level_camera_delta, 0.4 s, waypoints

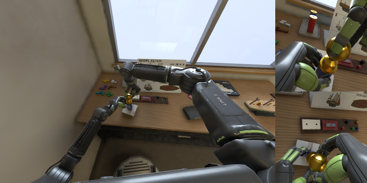R -58 490 398, -31 89 -35, 60 46 65, 35, tips 14 17 124, 24 68 125, 6 68 125, -10 43 56, -22 41 51. L -70 564 393, 78 59 22, 26 1 -96, 33, tips 16 -23 124, 22 -72 126, 4 -70 125, -12 -65 122, -28 -67 110. Base. Head -5 48. Camera 670, 0 74 67, 100 0 0

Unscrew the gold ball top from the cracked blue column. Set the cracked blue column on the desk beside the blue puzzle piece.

R494499502499401500485t504524494i498488497m499490497r500500500l500500500 L500504500499500500485t501478494i499514497m500507498r500500500l500499500 B500500500
